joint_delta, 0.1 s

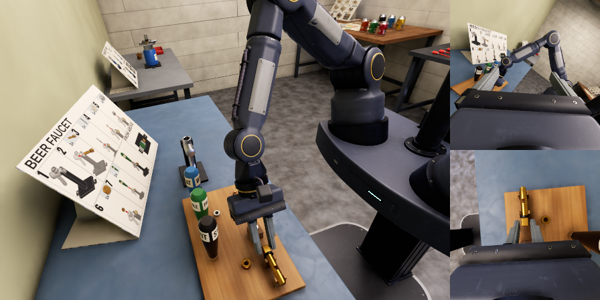R joints -16 57 3 95 14 26 95, 468 67 846, 0 49 -87, 100 0 0, 22. L joints -31 -9 -69 119 54 92 81, 321 233 1191, 32 -95 -7, -84 -31 44, 110. Torso joints 531. Base. Camera 610 324 1320, -21 -78 -59, -95 31 -7

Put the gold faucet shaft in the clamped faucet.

R500500500500500500500478 B500500500
